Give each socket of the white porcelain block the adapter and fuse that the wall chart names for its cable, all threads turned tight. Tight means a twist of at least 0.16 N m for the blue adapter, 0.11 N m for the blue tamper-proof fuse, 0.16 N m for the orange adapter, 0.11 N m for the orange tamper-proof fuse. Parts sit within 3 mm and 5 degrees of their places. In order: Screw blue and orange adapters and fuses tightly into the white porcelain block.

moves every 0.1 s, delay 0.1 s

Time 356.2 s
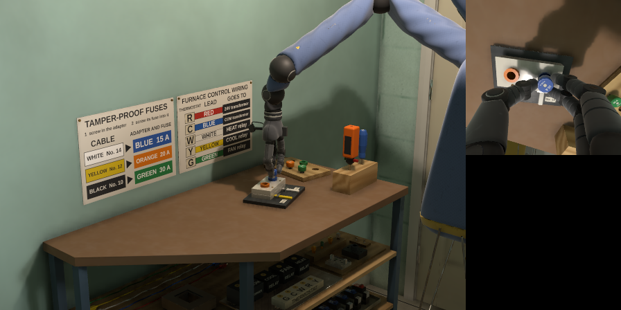C517 R531684800500600500558500581020t500479677i515522678m485521678e624543832

R499499498500552500500e500521514
R499499498500552500500
R500499498500552500500
R500499498500551500500
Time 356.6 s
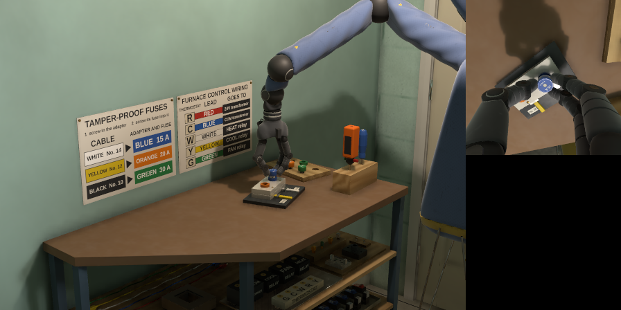C517 R531684801500600500596500527020t500479677i515522678m485520678e624551838

R500499498500551500500e499521510
R500499498500552500500
R500499498500552500500
R500499498500551500500e498520508
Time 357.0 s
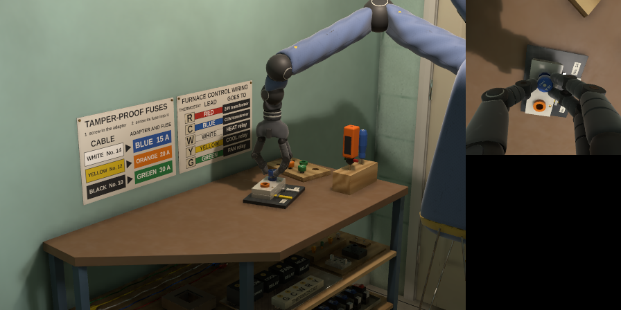C517 R531684801499600500583500445019t500478677i515522678m485520678e625560843

R500499498500550499500
R500499498500550499500
R500499498500549500500e500518507
R500499498500550500500
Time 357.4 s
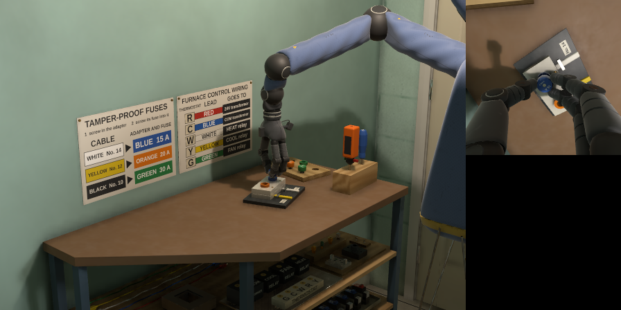C517 R531684802500600500524500403019t500478677i515521678m485519678e626567846

R501499497500550500500
R500499497500549500500e499516505
R500499497500549500500
R501499497500549500500
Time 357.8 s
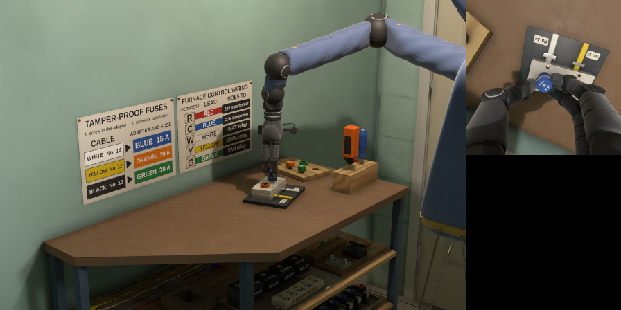C517 R531684802500600500453500412020t500478677i515521678m485519678e626573848

R501499497500550500500e500515504
R501499497500550500500
R500498497500548500500e499510502
R500498497499545500500e500496499
